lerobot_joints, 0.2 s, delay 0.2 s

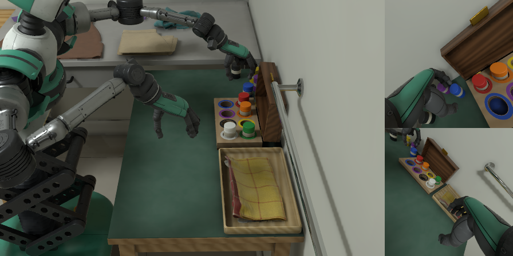R joints 106 80 -74 126 -101 71 -147, 506 -251 163, 0 -1 -100, 97 25 0, 63, tips 15 8 124, 21 86 125, 4 86 125, -13 87 122, -27 89 109. L joints 100 39 -81 83 53 -64 51, 718 169 92, 10 0 -99, -99 -3 -10, 48, tips 15 -15 124, 24 -78 125, 6 -79 126, -10 -40 66, -22 -39 59. Torso joints 132. Base. Camera 560 -1279 898, -1 82 -58, 100 -1 -2
{"right_j1.pos": 105.7, "right_j2.pos": 79.9, "right_j3.pos": -74.0, "right_j4.pos": 125.7, "right_j5.pos": -100.9, "right_j6.pos": 71.3, "right_j7.pos": -146.8, "right_grip.pos": 65, "right_thumb_x.pos": 14.6, "right_thumb_y.pos": 8.0, "right_thumb_z.pos": 124.3, "right_index_x.pos": 21.5, "right_index_y.pos": 85.7, "right_index_z.pos": 125.0, "right_middle_x.pos": 4.1, "right_middle_y.pos": 85.8, "right_middle_z.pos": 125.0, "right_ring_x.pos": -12.8, "right_ring_y.pos": 86.6, "right_ring_z.pos": 121.5, "right_little_x.pos": -27.1, "right_little_y.pos": 88.7, "right_little_z.pos": 109.4, "left_j1.pos": 100.1, "left_j2.pos": 39.0, "left_j3.pos": -81.2, "left_j4.pos": 82.5, "left_j5.pos": 52.9, "left_j6.pos": -64.5, "left_j7.pos": 50.7, "left_grip.pos": 50, "left_thumb_x.pos": 14.7, "left_thumb_y.pos": -15.1, "left_thumb_z.pos": 124.3, "left_index_x.pos": 23.7, "left_index_y.pos": -78.2, "left_index_z.pos": 125.1, "left_middle_x.pos": 6.5, "left_middle_y.pos": -78.8, "left_middle_z.pos": 125.6, "left_ring_x.pos": -10.1, "left_ring_y.pos": -40.3, "left_ring_z.pos": 65.8, "left_little_x.pos": -21.8, "left_little_y.pos": -39.4, "left_little_z.pos": 59.1, "t1.pos": 131.9, "forward.pos": 0.0, "left.pos": 0.0, "turn_left.pos": 0.0}

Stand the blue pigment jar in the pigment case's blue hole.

{"right_j1.pos": 105.6, "right_j2.pos": 79.9, "right_j3.pos": -74.0, "right_j4.pos": 125.7, "right_j5.pos": -100.9, "right_j6.pos": 71.2, "right_j7.pos": -146.8, "right_grip.pos": 65, "right_thumb_x.pos": 14.7, "right_thumb_y.pos": 8.4, "right_thumb_z.pos": 124.2, "right_index_x.pos": 21.5, "right_index_y.pos": 85.9, "right_index_z.pos": 125.0, "right_middle_x.pos": 4.1, "right_middle_y.pos": 86.0, "right_middle_z.pos": 125.0, "right_ring_x.pos": -12.8, "right_ring_y.pos": 87.1, "right_ring_z.pos": 121.5, "right_little_x.pos": -27.0, "right_little_y.pos": 88.7, "right_little_z.pos": 109.5, "left_j1.pos": 100.6, "left_j2.pos": 34.3, "left_j3.pos": -82.5, "left_j4.pos": 73.4, "left_j5.pos": 54.2, "left_j6.pos": -60.9, "left_j7.pos": 47.5, "left_grip.pos": 50, "left_thumb_x.pos": 14.8, "left_thumb_y.pos": -15.4, "left_thumb_z.pos": 124.3, "left_index_x.pos": 23.6, "left_index_y.pos": -78.4, "left_index_z.pos": 125.1, "left_middle_x.pos": 6.4, "left_middle_y.pos": -78.2, "left_middle_z.pos": 125.6, "left_ring_x.pos": -10.1, "left_ring_y.pos": -40.7, "left_ring_z.pos": 65.7, "left_little_x.pos": -21.5, "left_little_y.pos": -39.5, "left_little_z.pos": 59.1, "t1.pos": 132.3, "forward.pos": 0.0, "left.pos": 0.0, "turn_left.pos": 0.0}
